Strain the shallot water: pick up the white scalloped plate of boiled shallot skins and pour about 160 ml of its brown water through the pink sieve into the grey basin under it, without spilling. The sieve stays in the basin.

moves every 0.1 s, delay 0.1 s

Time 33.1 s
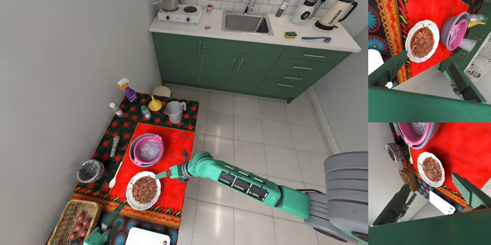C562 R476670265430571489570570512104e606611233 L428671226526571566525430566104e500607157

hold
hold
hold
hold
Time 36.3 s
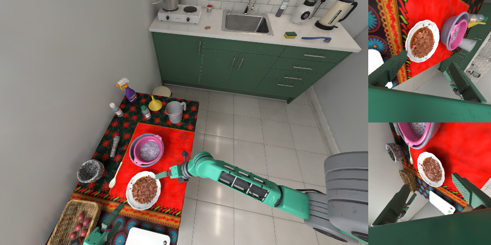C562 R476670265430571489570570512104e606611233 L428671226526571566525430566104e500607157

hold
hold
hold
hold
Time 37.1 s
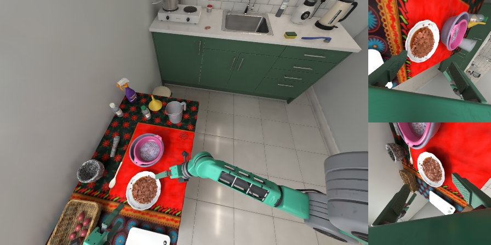C562 R476670265430571489570570512104e606611233 L428671226526571566525430566104e500607157

hold
hold
hold
hold
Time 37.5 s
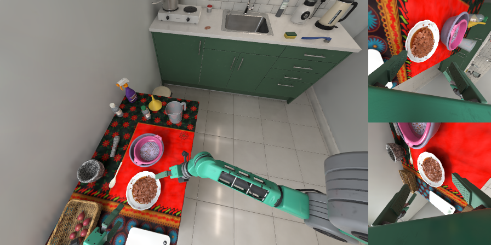C562 R476670265430571489570570512104e606611233 L428671226526571566525430566104e500607157

hold
hold
hold
hold
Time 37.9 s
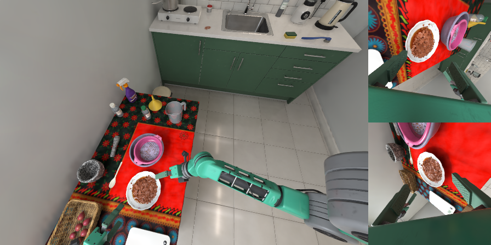C562 R476670265430571489570570512104e606611233 L428671226526571566525430566104e500607157

hold
hold
hold
hold
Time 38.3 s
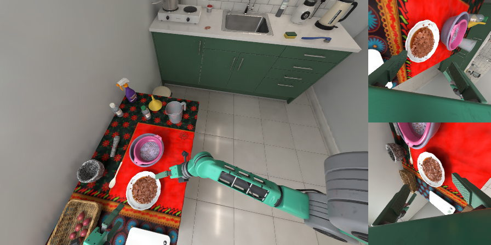C562 R476670265430571489570570512104e606611233 L428671226526571566525430566104e500607157

hold
hold
hold
hold
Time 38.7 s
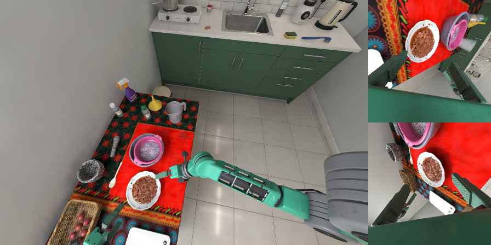C562 R476670265430571489570570512104e606611233 L428671226526571566525430566104e500607157

hold
hold
hold
hold
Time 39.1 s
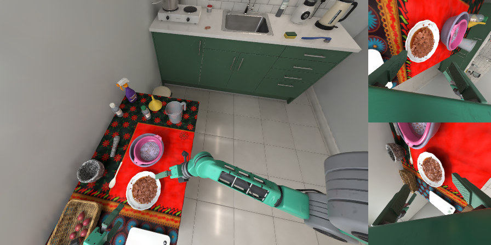C562 R476670265430571489570570512104e606611233 L428671226526571566525430566104e500607157

done
